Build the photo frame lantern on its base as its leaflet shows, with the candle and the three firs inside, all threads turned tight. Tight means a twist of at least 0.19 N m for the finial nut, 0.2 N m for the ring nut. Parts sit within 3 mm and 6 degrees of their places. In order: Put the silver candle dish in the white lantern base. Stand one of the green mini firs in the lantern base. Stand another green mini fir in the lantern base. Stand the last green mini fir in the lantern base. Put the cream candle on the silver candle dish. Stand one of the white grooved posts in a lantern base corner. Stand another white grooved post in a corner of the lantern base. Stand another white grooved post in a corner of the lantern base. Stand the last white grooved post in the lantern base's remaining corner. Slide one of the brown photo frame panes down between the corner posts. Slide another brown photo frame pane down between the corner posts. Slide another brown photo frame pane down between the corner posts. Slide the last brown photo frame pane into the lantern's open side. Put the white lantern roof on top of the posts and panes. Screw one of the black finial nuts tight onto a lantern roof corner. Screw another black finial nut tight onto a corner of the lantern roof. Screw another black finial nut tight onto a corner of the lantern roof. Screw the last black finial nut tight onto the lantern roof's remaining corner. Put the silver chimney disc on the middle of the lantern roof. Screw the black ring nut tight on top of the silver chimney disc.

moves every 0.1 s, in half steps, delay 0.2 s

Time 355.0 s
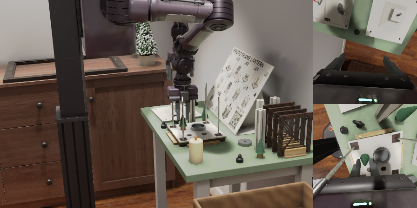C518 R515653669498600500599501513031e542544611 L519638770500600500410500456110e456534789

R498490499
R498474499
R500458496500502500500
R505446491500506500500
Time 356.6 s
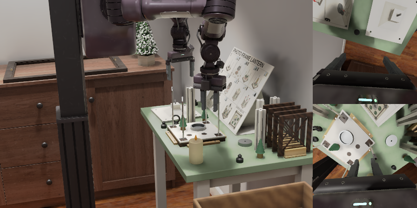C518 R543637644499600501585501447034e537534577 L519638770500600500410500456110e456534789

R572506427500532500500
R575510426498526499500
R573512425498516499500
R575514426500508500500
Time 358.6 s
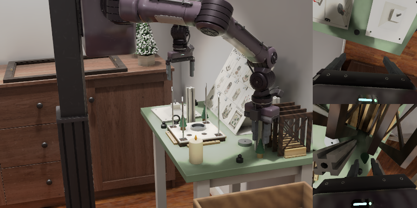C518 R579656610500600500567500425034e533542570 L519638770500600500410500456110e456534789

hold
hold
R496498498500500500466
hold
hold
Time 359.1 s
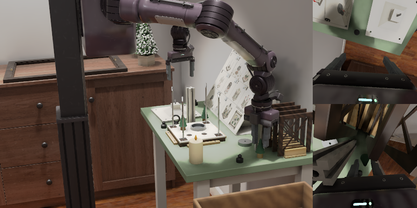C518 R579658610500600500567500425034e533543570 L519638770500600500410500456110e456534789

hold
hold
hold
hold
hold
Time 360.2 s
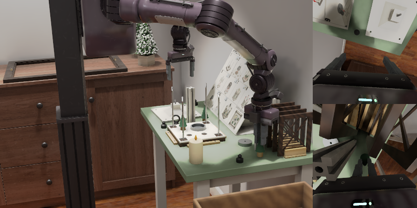C518 R579654610500600500566500425014e533541569 L519638770500600500410500456110e456534789

R441460517500534500500e486482475
R421462526500546500500
R413466536500552500500
R416468544500556500500
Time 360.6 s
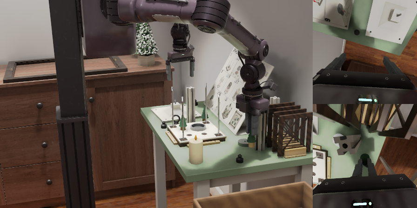C518 R567646614500600500546500411014e529538562 L519638770500600500410500456110e456535789

R420472553500560500500
R426476563502562501500
R432480573502562501500e527504539
R440484579500562500500
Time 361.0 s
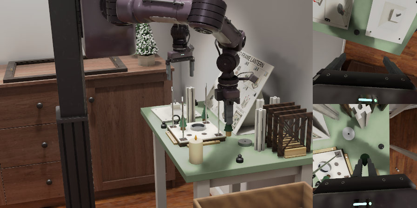C518 R549640625501600500503500400014e528539561 L519638770500600500410500456110e456534789

R453490586500562500500
R460498590502560501500
R469508585502554501500e534516586
R479520575500544500500e530506586
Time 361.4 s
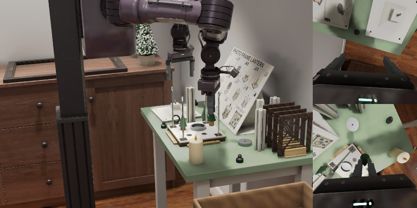C518 R538638644500600500458500409014e536542576 L519638770500600500410500456110e456535789

R489536546500528500500e517514559
R495546518502512501500e505522530
R497544501e499526511
R499534497e499520511
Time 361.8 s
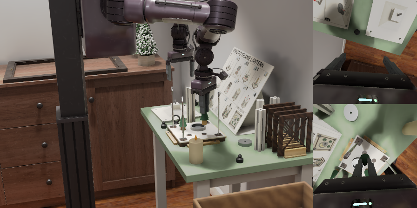C518 R535645656500600499438499421014e540545589 L519639771500600500410500456110e456534789

R499518497
hold
hold
hold
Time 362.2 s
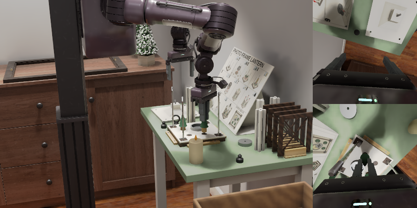C518 R535650656500600500438500421014e540547590 L519638770500600500410500456110e456534789

R499506497501502498500
R497514496
R497516496
R499512497
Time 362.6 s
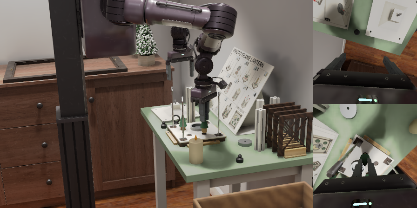C518 R535652656500600500438500422014e540548590 L519638770500600500410500456110e456534789

R498508499
R498502499
hold
R498500499502500501500
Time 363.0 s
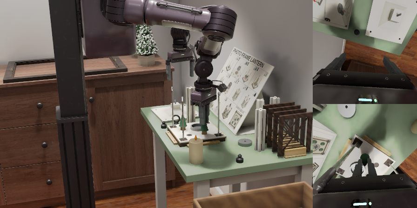C518 R535653656501600500438500422014e540549590 L519638770500600500410500456110e456534789

hold
R499500497500500500517
hold
hold
hold
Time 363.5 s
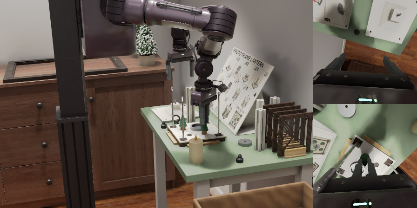C518 R535653656500600500438500422014e540549590 L519638770500600500410500456110e456534789

hold
hold
R496496498
R496482498
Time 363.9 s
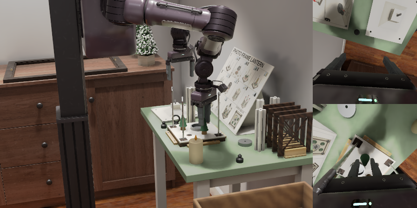C518 R535654656500600500438500422031e540549590 L519638770500600500410500456110e456534789

R501462498
R509440500500504500500
R518426505500512500503
R542428515500526500500e506460510
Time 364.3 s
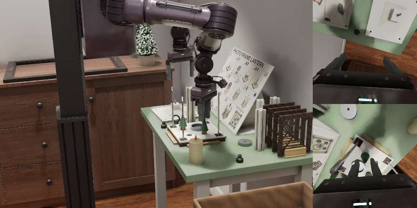C518 R536646656500600500437500422031e540545589 L519638770500600500410500456110e456534789

R566440526500540500500e511450531
R581456538500554500500e510464546
R584468546500564500500e509478557
R571482553500572500500e507470572
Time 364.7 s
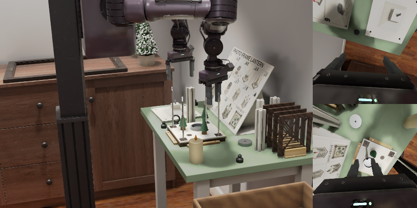C518 R549632662500600500417500444034e542537594 L518638770500600500410500456110e456535789

R555492558500576500500e505480582
R529500565501578498500e499502579 Le507496499
R503512567501580498500e497514575
R480520568500580500500e493528573
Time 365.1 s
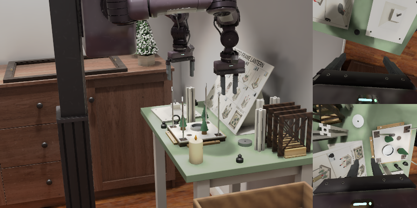C518 R562630676500600500400500499034e542533610 L519638770500600500410500456110e456534789

R460522572501578498500e488528570 Le504500500
R440530568501570498500e485526567
R429534562503564499500
R427544552502554501500
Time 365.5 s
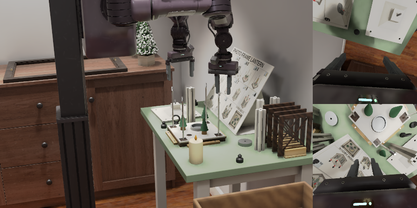C518 R554636692500600499416500554034e540538625 L519638770500600500410500456110e456535789

R435546542502542501500
R458540523501526498500
R482532509501512498500
R496516500
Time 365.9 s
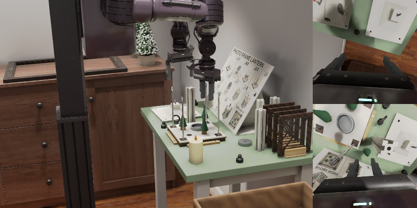C518 R541646701500600500438500578034e536548633 L519638770500600500410500456110e456535789

R497504496
hold
hold
R498506499
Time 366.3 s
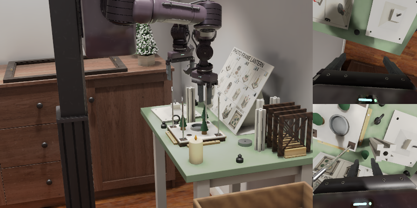C518 R540648702500600500439500579034e536549634 L519638770500600500410500456110e456535789

R498518499
R496530498
R497536496
R497532496
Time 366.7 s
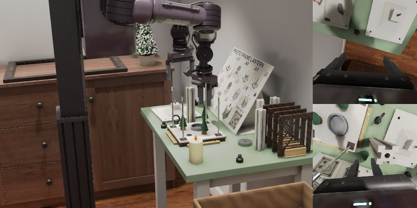C518 R540652702500600500439500579034e535552635 L519638770500600500410500456110e456535789

R497522496
R497510496
hold
hold
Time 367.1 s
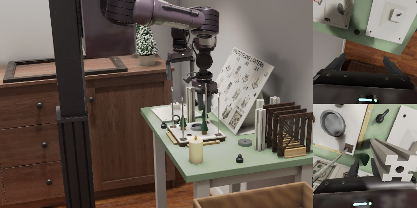C518 R540658702500600500439500579034e533555636 L519638770500600500410500456110e456535789

R498498499502500501466
hold
R499498497
hold
hold
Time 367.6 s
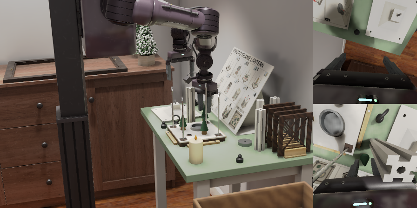C518 R540658702500600501439499579034e534555635 L519638770500600500410500456110e456535789

hold
hold
hold
hold
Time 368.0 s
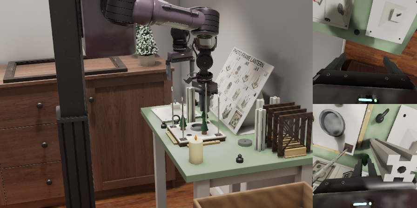C518 R540658702500600501439499579014e534555635 L519638770500600500410500456110e456535789

hold
R497482496e503486508
R497462496
R499436497
R500418496
R509422482
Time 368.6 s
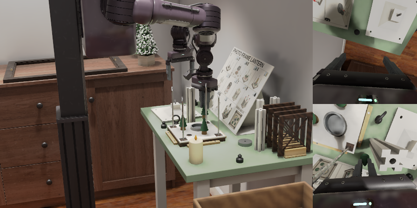C518 R540650702500600501439499579014e536550634 L519638770500600500410500456110e456535789

R522434466e517448477
R537440447e519438460
R545440431
R545442420e512438434
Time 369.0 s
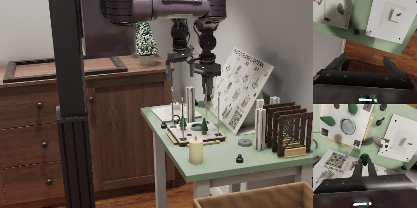C518 R545634695500600501439499579014e540538626 L519638770500600500410500456110e456535789

R536446415e507442436
R522448410e502454427
R506452408e495450423
R479462412e489454426
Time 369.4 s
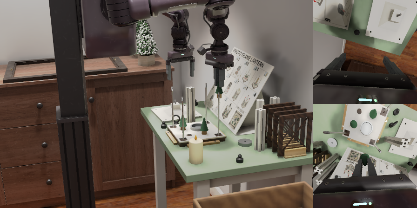C518 R554622677500600501439499579014e542526608 L519638770500600500410500456110e456535789

R451474422e488478428
R427494437e490500445
R412514452e494510461
R409536466e499520484
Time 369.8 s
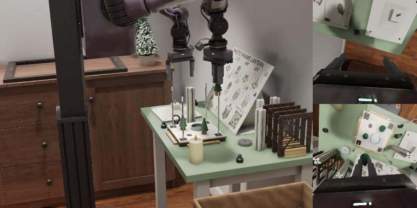C518 R544617660500600501439499579014e539520591 L519638770500600500410500456110e456535789

R415554478
R427570484e510556507
R442584490
R463592494
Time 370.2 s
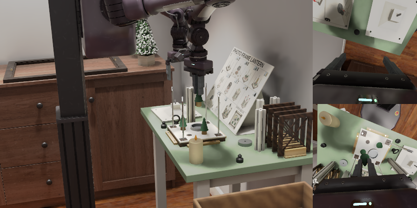C518 R526628655500600500439500579014e540527589 L518638770500600500410500456110e456535789

R480590496
R490570497
R497544496
R499520497
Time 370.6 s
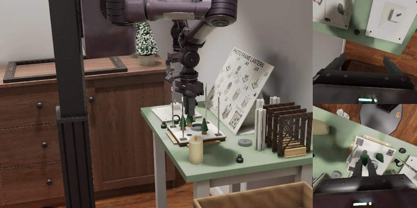C518 R521647654499600500439500579014e541541593 L519638770500600500410500456110e456535789

hold
hold
hold
R496504498
R496508498
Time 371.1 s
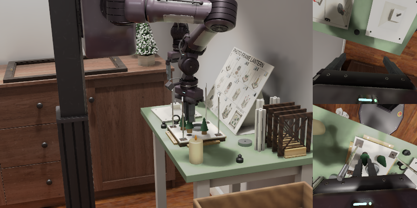C518 R521650654500600500439499579014e541542593 L519638770500600500410500456110e456535789

R496510498
R497512496
R499512497
R499508497e501500507
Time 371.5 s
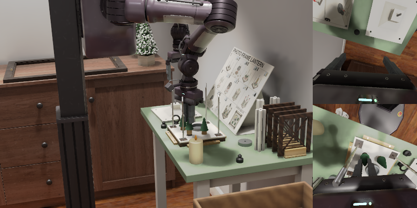C518 R520652654499600500439499579014e541544594 L519638770500600500410500456110e456535789

R498504499
hold
hold
R498500499500500500517
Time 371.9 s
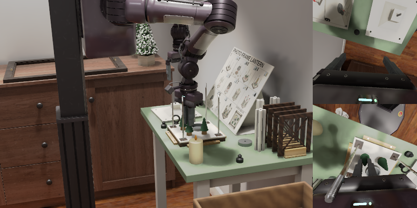C518 R520653654500600500439500579014e541544595 L519638770500600500410500456110e456535789

hold
hold
hold
R499500497
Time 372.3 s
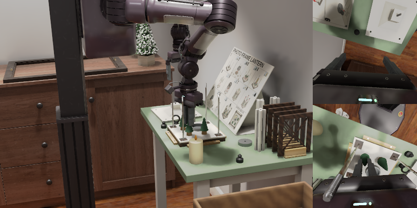C518 R520653654500600500439500579020e541544595 L519638770500600500410500456110e456535789

R499500497
R499492497
R499476497
R500460496
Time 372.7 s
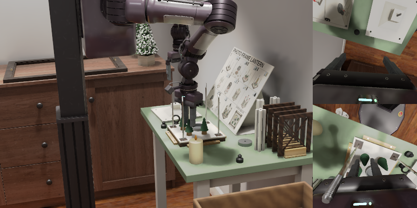C518 R520653654499600500439500579031e541544595 L519638770500600500410500456110e456535789

R505452491
R518454475500500500533
R537458452e487460443
R546464429e477460424
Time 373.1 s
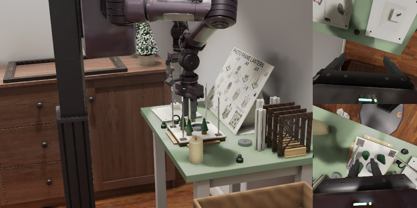C518 R523643652500600500439500579031e541538589 L519638770500600500410500456110e456535789

R543470414e465470412
R530478405e455480404
R514482401e441496397
R492490399e431514400
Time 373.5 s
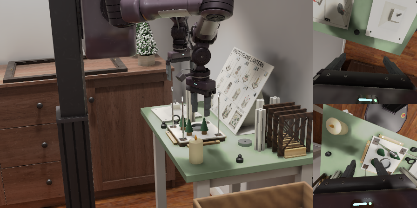C518 R532637634499600500439499579065e533531569 L519638770500600500410500456110e456535789

R474494398e421516406
R463502411e417516418
R457514428e419524435
R463520449e442524456
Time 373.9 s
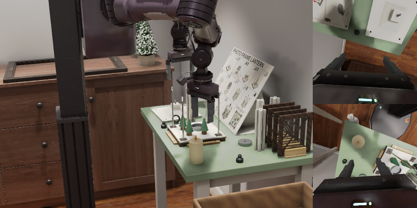C518 R528636613500600501439499579064e515534547 L519638770500600500410500456110e456535789

R480524474e474516484
R494520490e497508501
R499508497e503504504
hold
